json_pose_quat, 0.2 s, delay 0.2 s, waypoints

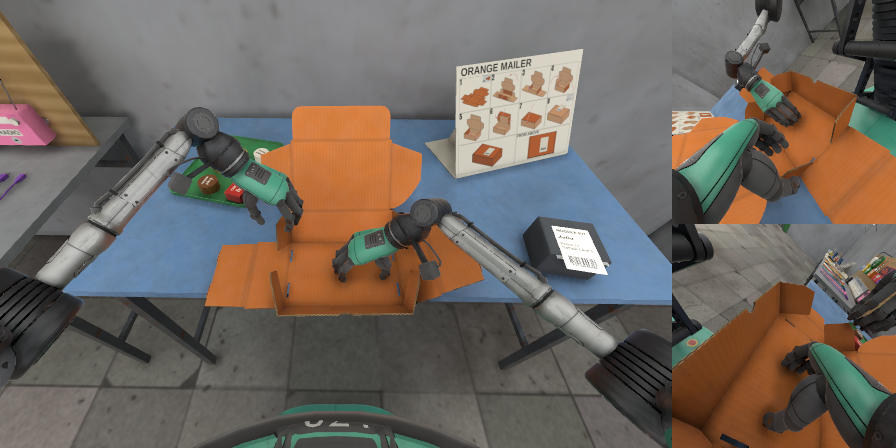R 408 -59 17, 0 1 -100, -2 100 1, 75, tips 16 1 124, 21 90 125, 4 92 125, -12 92 122, -28 94 108. L 472 128 126, 1 1 -100, 22 97 1, 45, tips 15 -17 124, 21 -77 126, 4 -77 125, -12 -79 122, -27 -80 110. Base. Head 0 48. Camera 98 0 577, 63 0 -77, 0 -100 0
{"right": {"position": [0.408, -0.059, 0.017], "rotation": [0.001, -0.009, 1.000, 0.007], "gripper": 0.075, "thumb": [0.016, 0.001, 0.124], "index": [0.021, 0.090, 0.125], "middle": [0.004, 0.092, 0.125], "ring": [-0.012, 0.092, 0.122], "little": [-0.028, 0.094, 0.108]}, "left": {"position": [0.472, 0.128, 0.126], "rotation": [0.005, 0.113, 0.994, 0.004], "gripper": 0.045, "thumb": [0.015, -0.017, 0.124], "index": [0.021, -0.077, 0.126], "middle": [0.004, -0.077, 0.125], "ring": [-0.012, -0.079, 0.122], "little": [-0.027, -0.080, 0.110]}, "base": [0.000, 0.000, 0.000], "head": [-0.001, 0.836]}

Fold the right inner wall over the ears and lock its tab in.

{"right": {"position": [0.407, -0.061, 0.006], "rotation": [-0.003, -0.009, 1.000, 0.013], "gripper": 0.072, "thumb": [0.015, 0.005, 0.125], "index": [0.021, 0.091, 0.125], "middle": [0.004, 0.091, 0.126]}, "left": {"position": [0.473, 0.127, 0.092], "rotation": [0.005, 0.112, 0.994, 0.004], "gripper": 0.039, "thumb": [0.015, -0.022, 0.124], "index": [0.021, -0.073, 0.126], "middle": [0.004, -0.075, 0.125], "ring": [-0.012, -0.073, 0.122], "little": [-0.027, -0.076, 0.110]}, "head": [-0.001, 0.834]}
